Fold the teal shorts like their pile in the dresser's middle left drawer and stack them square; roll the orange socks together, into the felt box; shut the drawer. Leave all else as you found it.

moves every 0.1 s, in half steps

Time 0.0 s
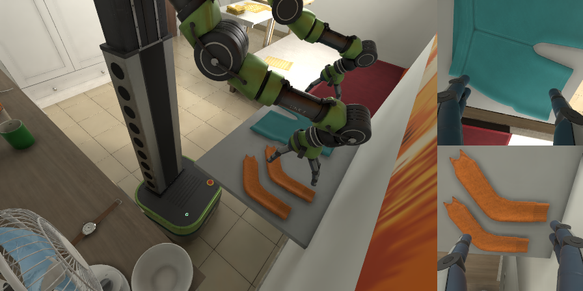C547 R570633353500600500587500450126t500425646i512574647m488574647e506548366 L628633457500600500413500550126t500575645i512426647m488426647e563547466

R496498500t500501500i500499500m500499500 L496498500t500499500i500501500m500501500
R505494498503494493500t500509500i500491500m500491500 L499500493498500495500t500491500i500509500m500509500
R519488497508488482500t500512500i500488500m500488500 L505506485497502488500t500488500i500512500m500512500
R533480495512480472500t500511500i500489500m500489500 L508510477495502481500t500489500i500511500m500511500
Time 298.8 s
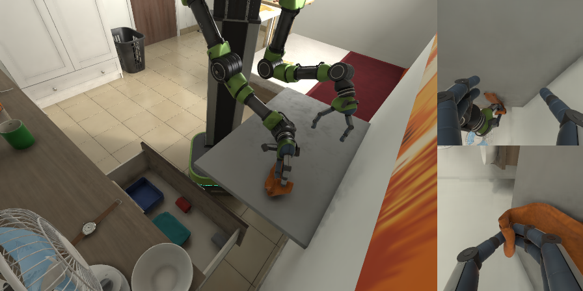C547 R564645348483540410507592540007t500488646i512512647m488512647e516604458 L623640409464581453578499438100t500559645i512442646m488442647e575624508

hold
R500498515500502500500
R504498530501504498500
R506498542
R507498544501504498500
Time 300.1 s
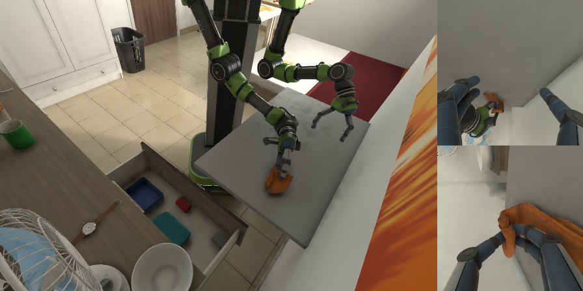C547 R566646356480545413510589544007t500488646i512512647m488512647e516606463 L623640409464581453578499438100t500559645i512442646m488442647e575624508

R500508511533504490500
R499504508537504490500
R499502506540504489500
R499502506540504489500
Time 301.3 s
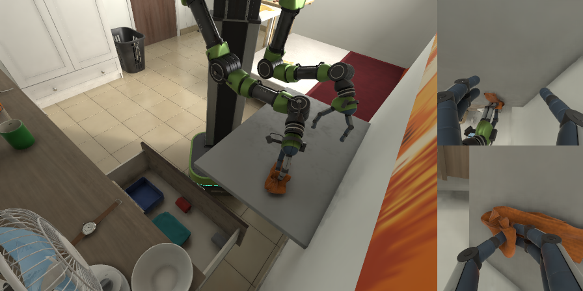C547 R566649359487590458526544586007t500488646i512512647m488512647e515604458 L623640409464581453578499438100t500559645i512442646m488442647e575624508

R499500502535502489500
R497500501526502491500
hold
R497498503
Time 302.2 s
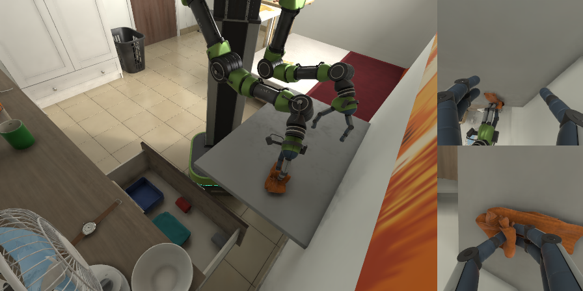C547 R566650359491595470529531591007t500488646i512512647m488512647e516602454 L623640409464581453578499438100t500559645i512442646m488442647e575624508

R499486502469500511500
R499484502465500511500
R496486494465498511500
R492492483464498513500
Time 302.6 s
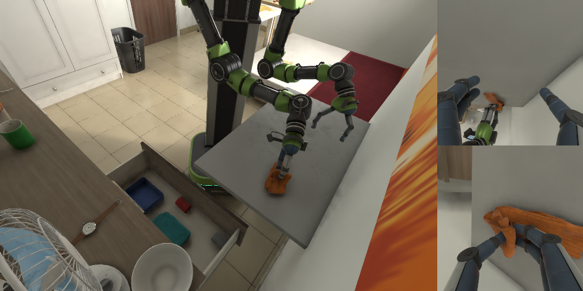C547 R566647358485587453526549583007t500488646i512512647m488512647e515604458 L623640409464581453578499438100t500559645i512442646m488442647e575624508

R489494476464498513500
R489498471465498511500
R488498467475496507500
R485500463485496504500
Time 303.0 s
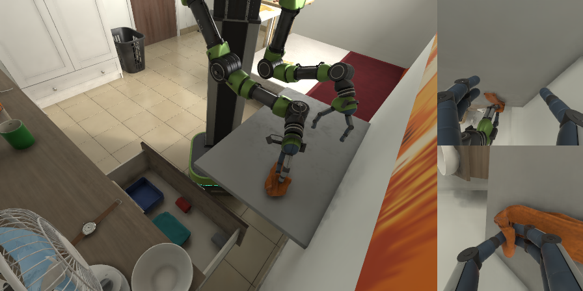C547 R565647353481576438522565573007t500488646i512512647m488512647e515605459 L623641409464581453578499438100t500559645i512442646m488442647e575624508

R483500460493496501500
R484502461
R489502471
R494500484500498500500
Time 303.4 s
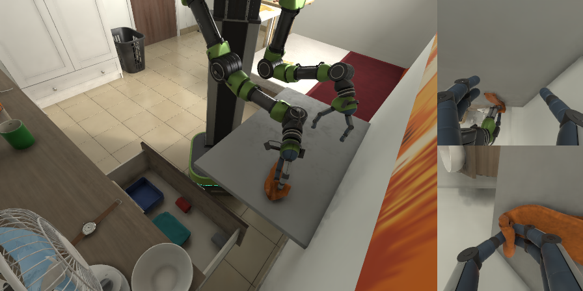C547 R563647347482574435520567571007t500488646i512512647m488512647e516603455 L623640409464581453578499438100t500559645i512442646m488442647e575624508

hold
R497498501
hold
hold
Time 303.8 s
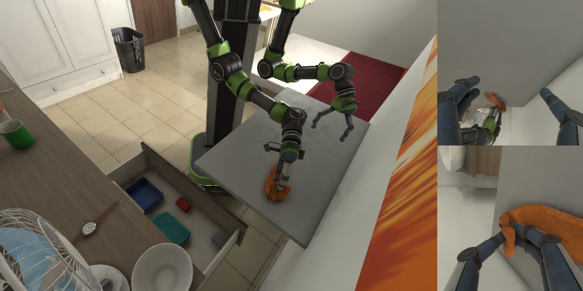C547 R562647346482574435519567572007t500488646i512512647m488512647e515602455 L623640409464581453578499438100t500559645i512442646m488442647e575624508

R499498508488500503500
R500498515475500507500
R503498523466500509500
R505498524461500509500
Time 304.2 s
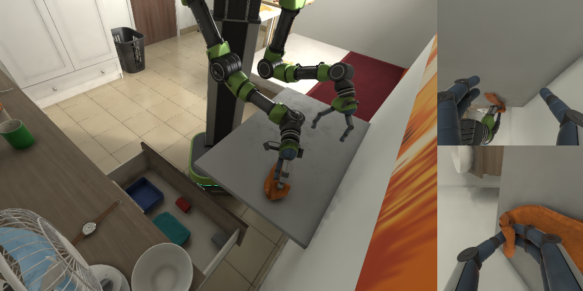C547 R563647348480565427517576563007t500488646i512512647m488512647e515604457 L623641409464581453578499438100t500559645i512442646m488442647e575624508

R506496522460502511500
R504498521463500510500
R504498517480500506500
R501500513498500499500
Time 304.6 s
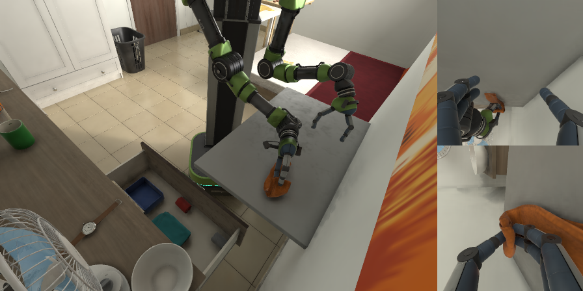C547 R564647351477550417514586549007t500488646i512512647m488512647e517603458 L623641409464581453578499438100t500559645i512442646m488442647e575624508

R500502511513500495500
R500502509520500494500
R499502506526500491500
R499502506530500491500
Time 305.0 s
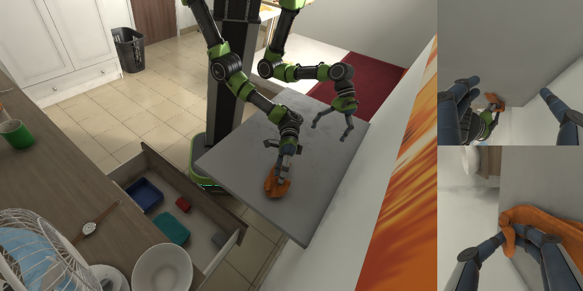C547 R564648352478560423517580558007t500488646i512512647m488512647e516605460 L623640409464581453578499438100t500559645i512442646m488442647e575624508

R498502504530502491500
R498500504533502490500
R499500502531502489500
R499500502533502490500
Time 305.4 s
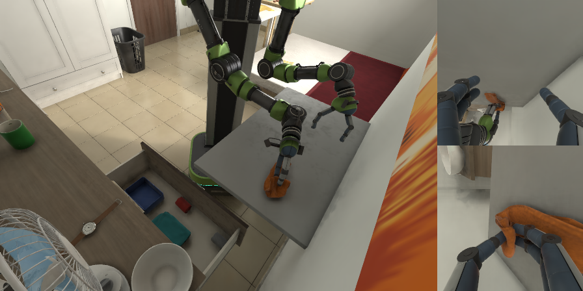C547 R564648352481574435521567571007t500488646i512512647m488512647e515605459 L623641409464581453578499438100t500559645i512442646m488442647e575624508

R497500501533500490500
R497500501535500489500
R497500501535500489500
R498498499535500489500
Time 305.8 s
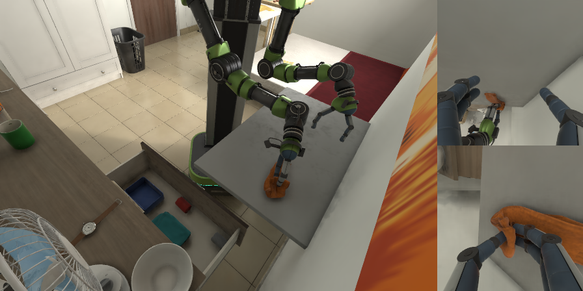C547 R564649352485586451525551582007t500488646i512512647m488512647e515603456 L623640409464581453578499438100t500559645i512442646m488442647e575624508

R498498499536500487500
R497500501533500488500
R497498501524500491500
hold
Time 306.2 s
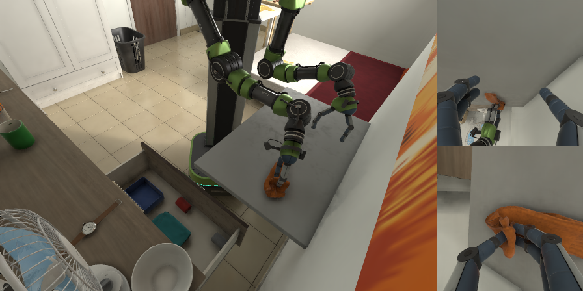C547 R564650353490593466527536589007t500488646i512512647m488512647e515600451 L623641409464581453578499438100t500559645i512442646m488442647e575624508

hold
R499496502503500499500
hold
hold
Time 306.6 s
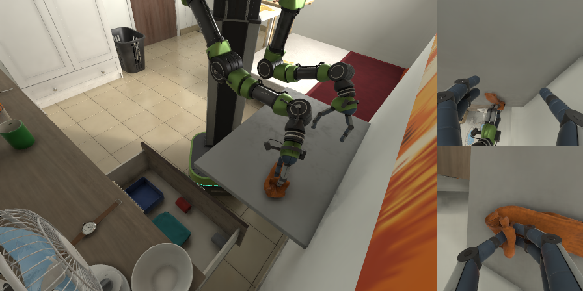C547 R564649353491594468527534590007t500488646i512512647m488512647e515600451 L623640409464581453578499438100t500559645i512442646m488442647e575624508

hold
R498498506507500499500
R500496511515500496500t500496500i500504500m500504500
R501494513520500494500t500484501i500515501m500515501
R504492517523498493500t500477500i500521500m500521500
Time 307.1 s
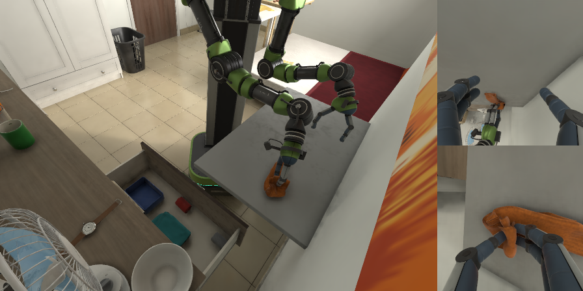C547 R564649354492596473528528592015t500484646i512517647m488516647e516599449 L623640409464581453578499438100t500559645i512442646m488442647e575624508

R506492527527498492500t500477500i500521500m500521500
R508490532528498490500i500514499m500515499
R506490527523500493500t500493499
hold
